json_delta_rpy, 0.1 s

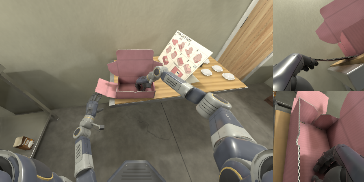R 627 -34 788, 1 1 -100, 49 87 1, 10, tips 16 37 122, 21 60 123, 4 63 124, -13 67 122, -27 69 109. L 535 252 763, 82 -18 -54, -55 0 -84, 96, tips 16 12 123, 21 -106 124, 4 -105 125, -13 -107 121, -28 -104 102. Base. Head 0 49. Camera 109 0 1366, 66 0 -75, 0 -100 0

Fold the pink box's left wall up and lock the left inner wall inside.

{"right": {"grip": 0.39, "thumb": {"thumb_x": -0.4, "thumb_y": -2.0, "thumb_z": 0.3}, "index": {"index_x": -0.7, "index_y": 2.1, "index_z": 0.4}}, "left": {"position": {"x": 0.9, "y": -4.5, "z": 9.0}, "rotation": {"roll": -1.2, "pitch": 2.0, "yaw": 0.5}, "middle": {"middle_x": -0.1, "middle_y": -1.0, "middle_z": 0.3}}}
